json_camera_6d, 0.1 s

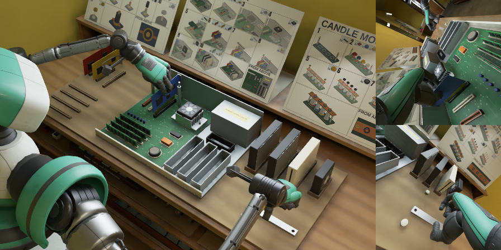R 227 223 1187, 0 74 67, 61 -53 58, 18, tips 17 24 107, 17 70 107, 6 44 74, -10 40 66, -21 39 59. L -81 -114 1482, 31 51 80, -76 -38 53, 0, tips 14 -42 124, 23 -54 125, 6 -54 125, -10 -43 56, -22 -42 50. Base. Camera 1026, 0 -74 -68
{"right": {"position": [0.227, 0.223, 1.187], "rotation": [-0.790, -0.410, 0.455, 0.613, -0.534, 0.582], "gripper": 0.018, "thumb": [0.017, 0.024, 0.107], "index": [0.017, 0.070, 0.107], "middle": [0.006, 0.044, 0.074], "ring": [-0.010, 0.040, 0.066], "little": [-0.021, 0.039, 0.059]}, "left": {"position": [-0.081, -0.114, 1.482], "rotation": [-0.576, 0.773, -0.267, -0.756, -0.379, 0.534], "gripper": 0.000, "thumb": [0.014, -0.042, 0.124], "index": [0.023, -0.054, 0.125], "middle": [0.006, -0.054, 0.125], "ring": [-0.010, -0.043, 0.056], "little": [-0.022, -0.042, 0.050]}, "base": [0.000, 0.000, 0.000]}

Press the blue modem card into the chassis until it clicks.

{"right": {"position": [0.227, 0.223, 1.187], "rotation": [-0.790, -0.410, 0.455, 0.613, -0.534, 0.582], "gripper": 0.018, "thumb": [0.017, 0.023, 0.107], "index": [0.017, 0.070, 0.108], "middle": [0.006, 0.044, 0.074], "ring": [-0.010, 0.040, 0.066], "little": [-0.021, 0.039, 0.060]}, "left": {"position": [-0.084, -0.110, 1.483], "rotation": [-0.575, 0.773, -0.267, -0.756, -0.378, 0.534], "gripper": 0.000, "thumb": [0.015, -0.056, 0.118], "index": [0.022, -0.045, 0.122], "middle": [0.005, -0.045, 0.121], "ring": [-0.010, -0.043, 0.056], "little": [-0.022, -0.042, 0.050]}, "base": [0.000, 0.000, 0.000]}
